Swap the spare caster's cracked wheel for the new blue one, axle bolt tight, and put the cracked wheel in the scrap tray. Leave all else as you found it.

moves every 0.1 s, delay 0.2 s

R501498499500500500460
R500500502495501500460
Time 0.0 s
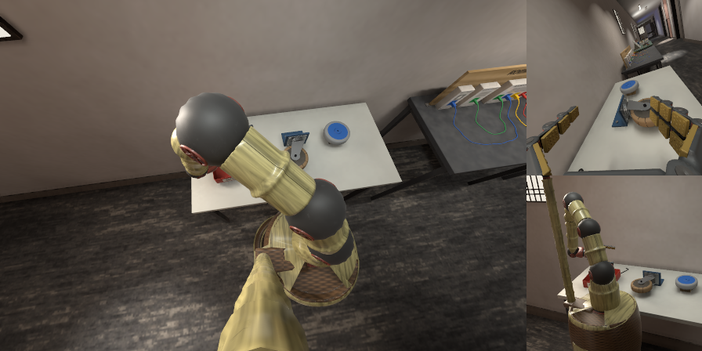C569 R497664352583520552541539418132e482558290

R498503508486503500460
R495507515474505501500
R492511521465505503500
R490513524460504507460
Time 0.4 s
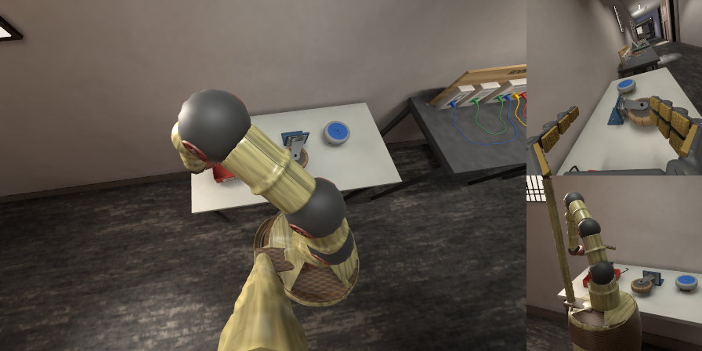C569 R496665354585526546539528413130e483558292

R490514525459502510460
R490513526461499514460
R489514526463496517460
R488514527465493520460
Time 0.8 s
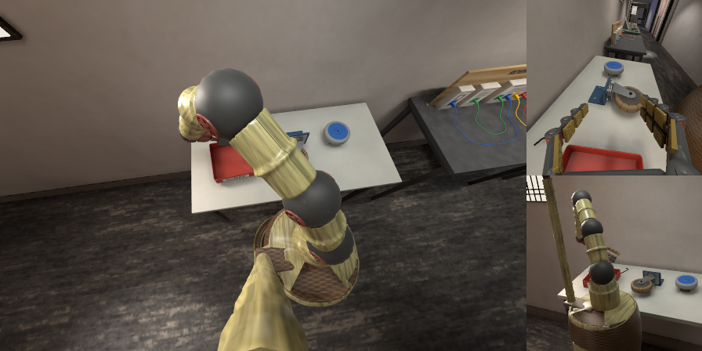C569 R492671364583552520534481408099e488557301

R487515529468491524460
R487515531473488527460
R486516532477486530460
R485518533483483532460
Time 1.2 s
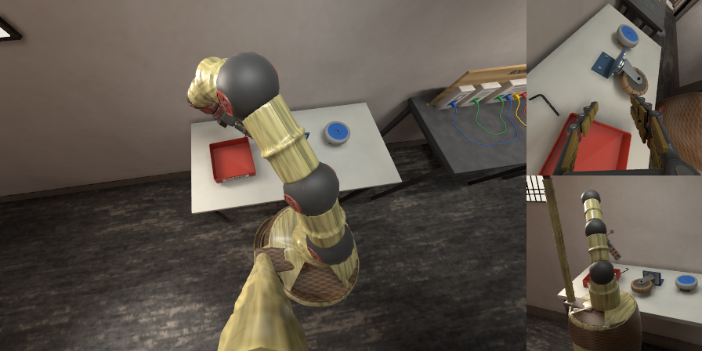C569 R486678375563578495552453428062e495559313

R484521536489481533468
R484526536497480532500
R485533534503480528500
R488539527507483522500
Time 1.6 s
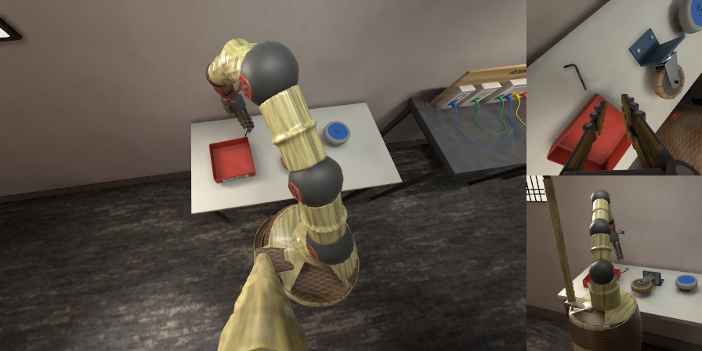C569 R479686389527595487583469454026e504561322

R491542519508488515500
R495543511506493509500
R497542504504496504500
R500535500
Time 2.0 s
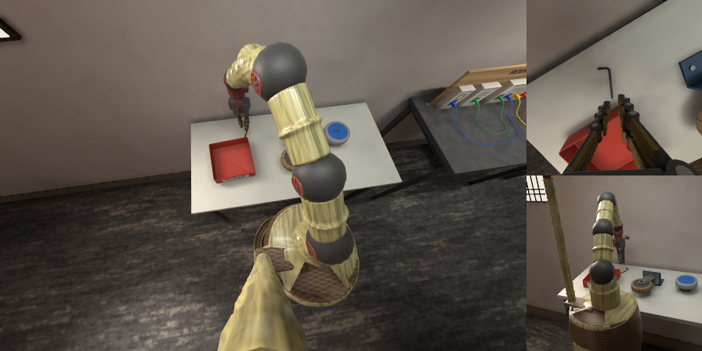C569 R474702401502600497596497471016e509565328

R501526497502499501500
R501514497
hold
hold
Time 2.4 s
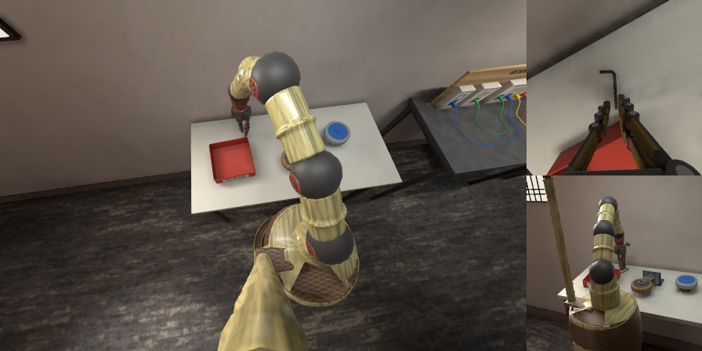C569 R474715401500600500596500474016e508572332

hold
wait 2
R502497498
hold
hold
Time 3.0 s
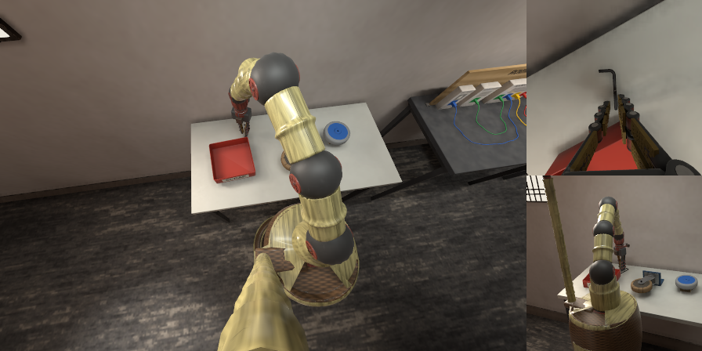C569 R473716401500600500596500474016e507573333

hold
hold
R501499499
R501501499
R502503499
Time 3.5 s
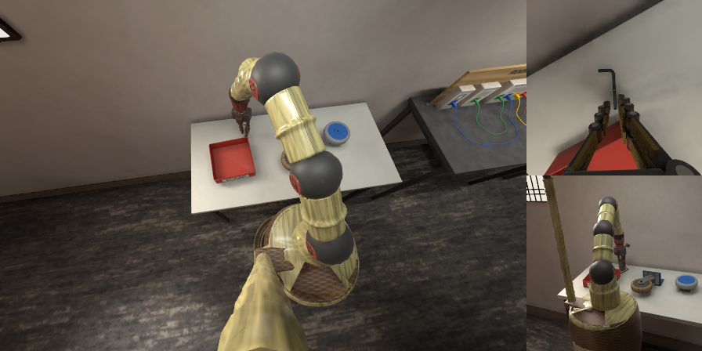C569 R474716401500600500596500474016e507573333

R502504499
R502504499
R502504499
R502503499
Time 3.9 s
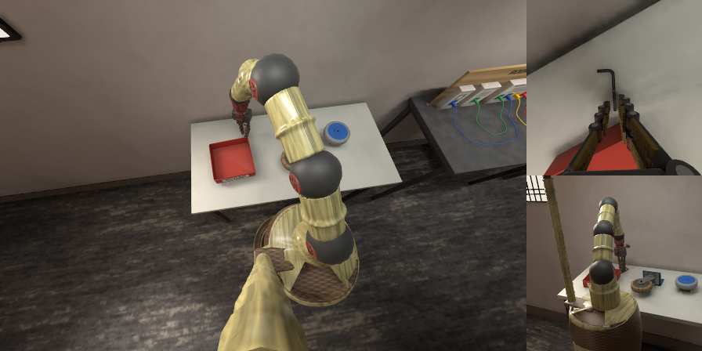C569 R474718401500600500596500474016e507574333

R502503499500500500500
R501503499
R501504499
R501504499
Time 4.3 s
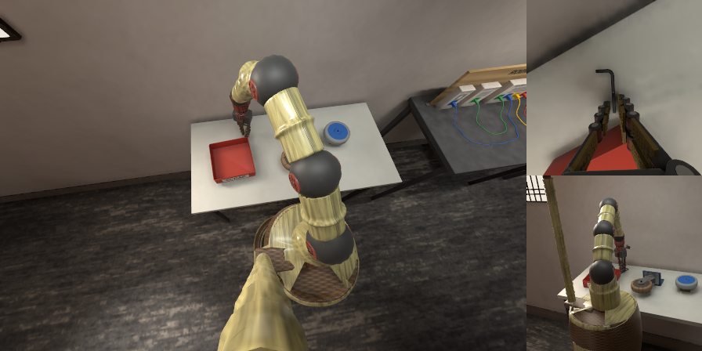C569 R474720401500600500596500474016e507575334

R501504499
R501503499
R501503499
R501498499
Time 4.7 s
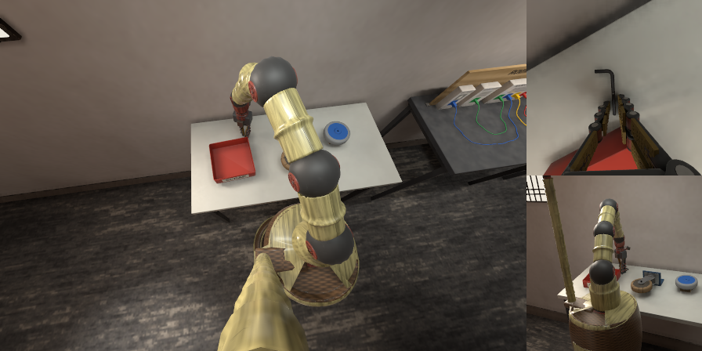C569 R474722401500600500596500474016e507577335

hold
hold
hold
hold
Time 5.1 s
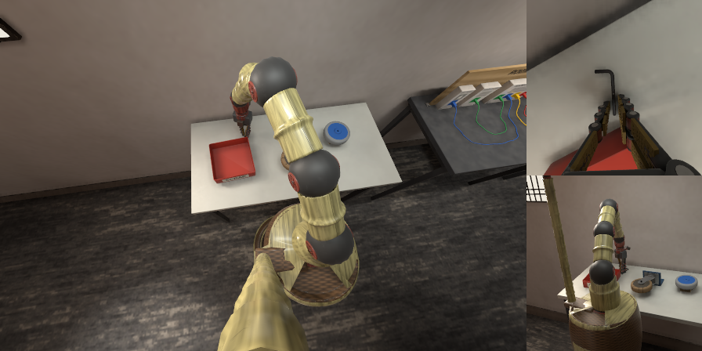C569 R474722401500600500596500474016e507577335

hold
R501500498500500500484
R501501498
R501503498
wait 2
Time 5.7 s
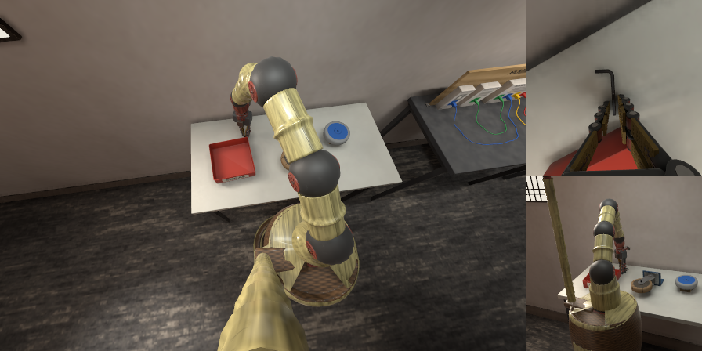C569 R474722401500600500596500474016e506577335

R502503499
hold
hold
hold
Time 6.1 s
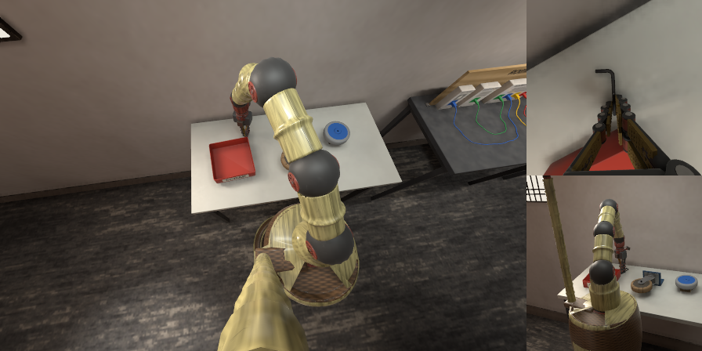C569 R474722402500600500596500474006e506577336

R502488499
R502472501
R501449503
R501436502
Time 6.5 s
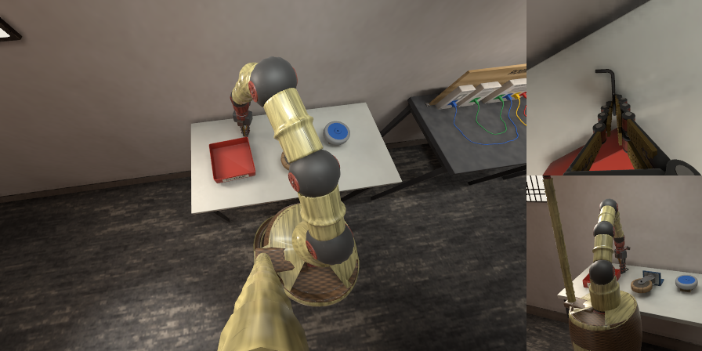C569 R474720401500600500596500474006e507577335

R504430500498499499500
R509432495495497496500
R521442483490492490500
R533454471486488484500
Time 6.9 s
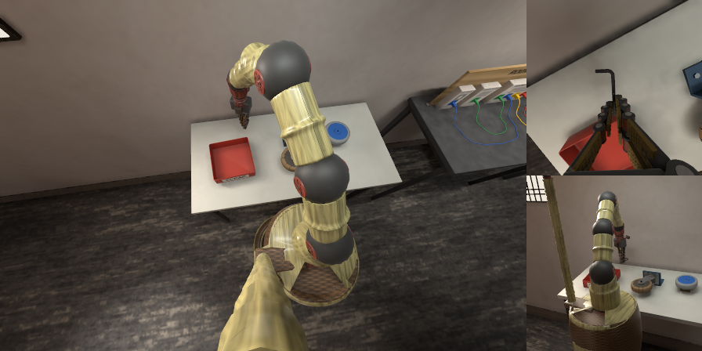C569 R475696402501600499597499475006e511564328

R543471459482485478500
R548483454482483474500
R550491452484483470500
R550492452487483468500
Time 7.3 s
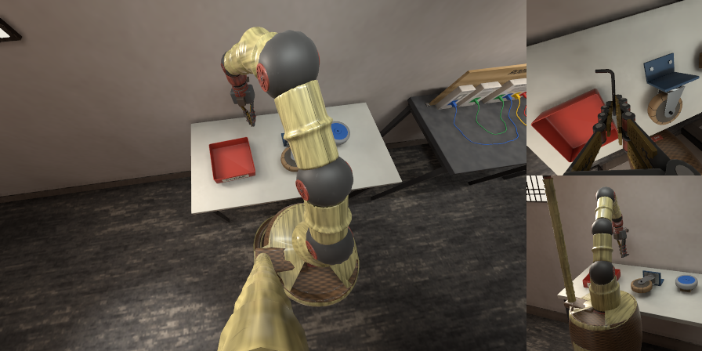C569 R488681390524595482596474493006e512557323

R549492453490484467500
R548491455493485467500
R547491456496485467500
R546491457499485467500
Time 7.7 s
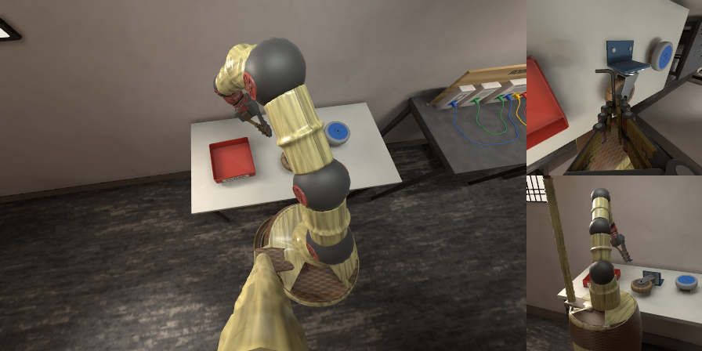C569 R508678372565573479576438520006e506558319

R544491458502485467500
R543492458505486468500
R542495459508485469500
R540501462509486471500
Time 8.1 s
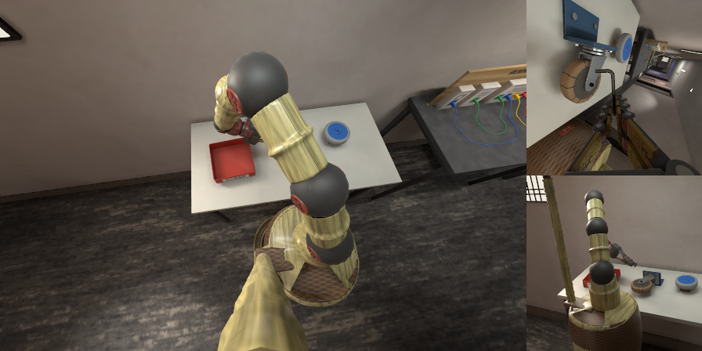C569 R525675355593537495537413532006e499560314

R531514471507489478500
R519526482505494487500
R508527492503497494500
R503520497
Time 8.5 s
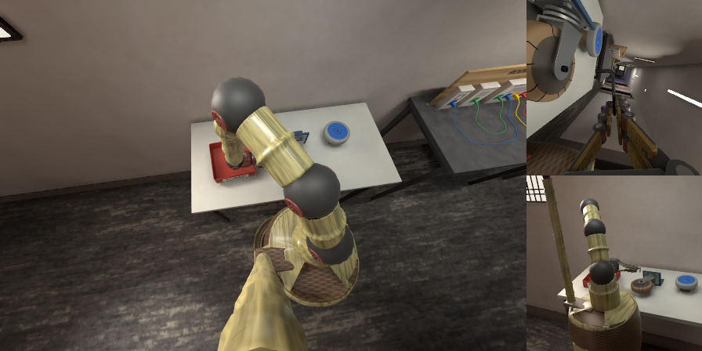C569 R539678343599503514499403525006e489572315

R502509499
hold
hold
hold
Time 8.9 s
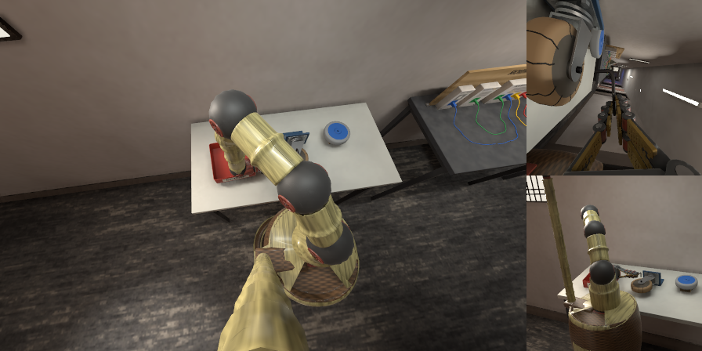C569 R541685341599499515496403524006e484582318

hold
R501505497
R503510495
R503513495
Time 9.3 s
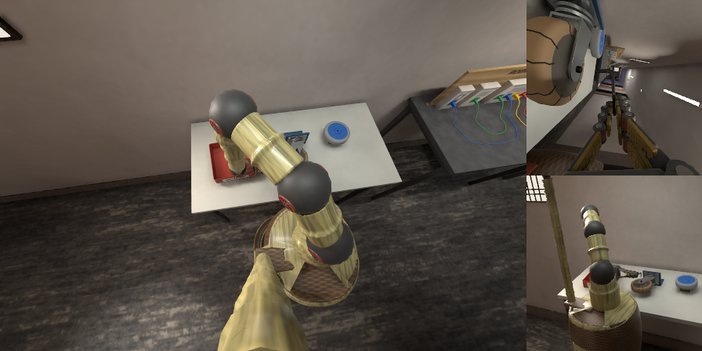C569 R541685341599500515496403524006e484582318

R502511497500500501500
R501506498
hold
R501499499
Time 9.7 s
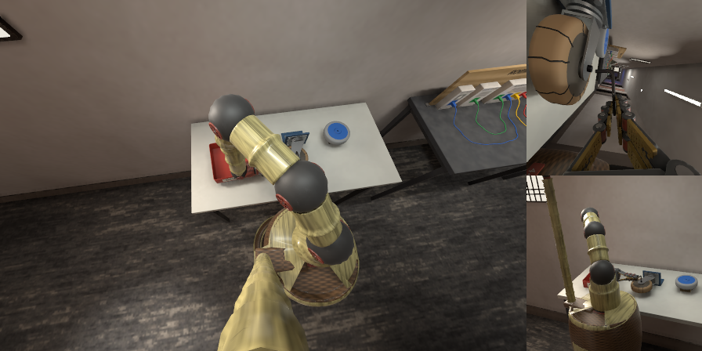C569 R541691340599500515496403524006e483587319

hold
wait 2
R501500499
R501501499
R501502500
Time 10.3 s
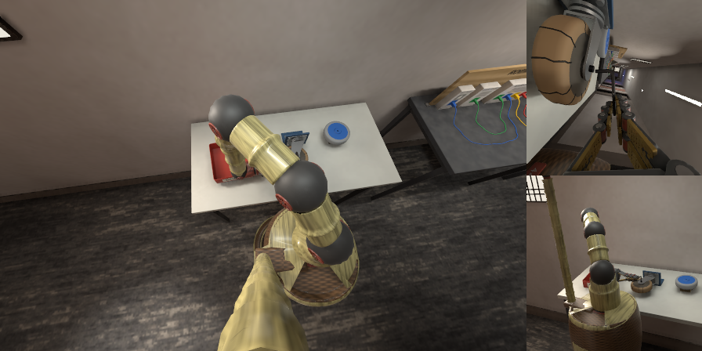C569 R541691340599500515496403524006e482587319

hold
hold
hold
R501500500
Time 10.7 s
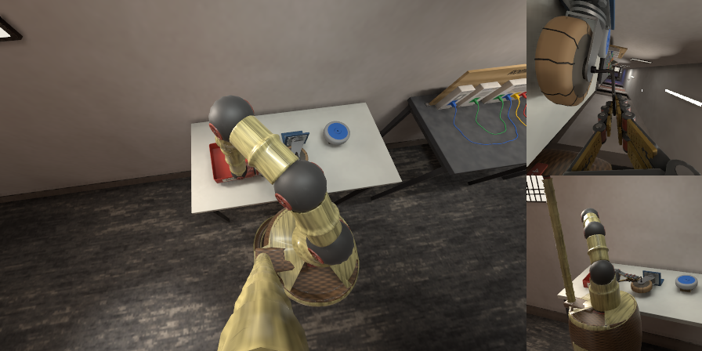C569 R541692340599500515496403524006e482588320

hold
R501500501
R501500501
R501502498504500501500
R501504496509500502500
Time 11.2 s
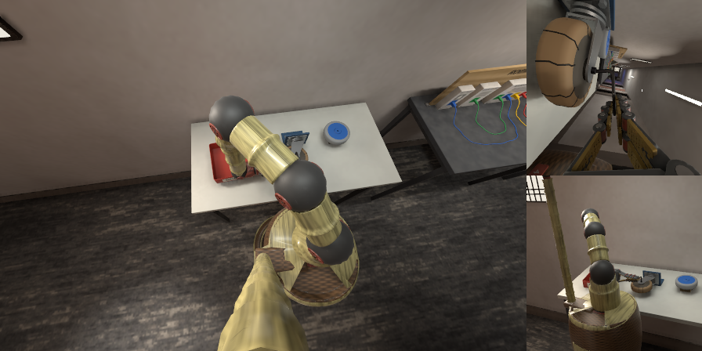C569 R541692341599500515496403524006e482588320

R501506495512500502500
R501506495512500502500
R502506495512500502500
R502504496510500502500
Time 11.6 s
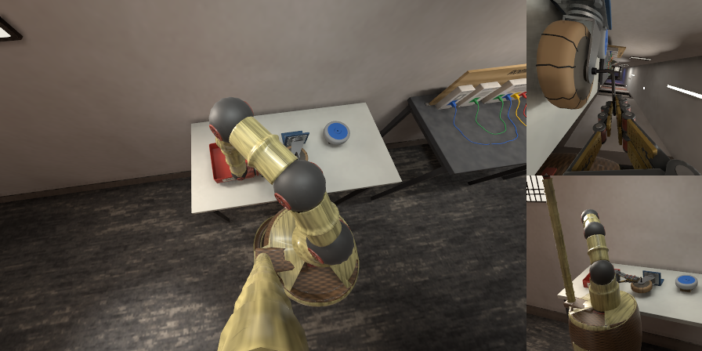C569 R541694340599500515498401514006e481590320

R501502497506500501500
hold
hold
hold
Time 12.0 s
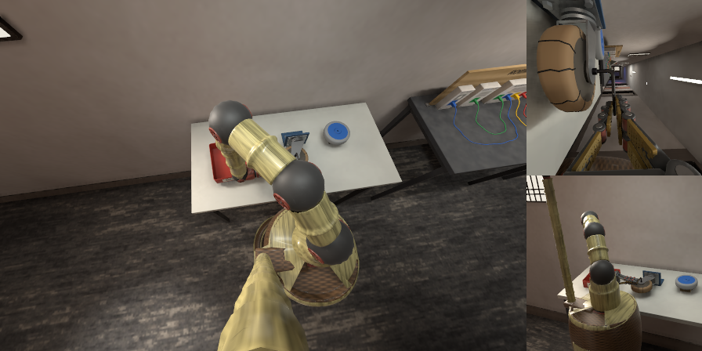C569 R542696338599500515500400501006e481592320

R501498499500500500510
R502498499500500500507
hold
hold
hold
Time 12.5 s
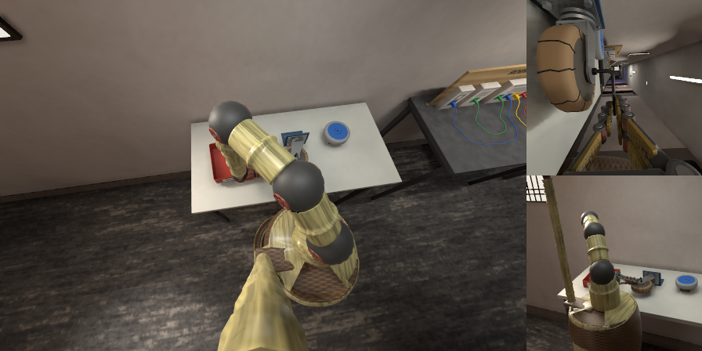C569 R542696338599500515500400501007e481592320

hold
R501499498
R503499496
R505499494
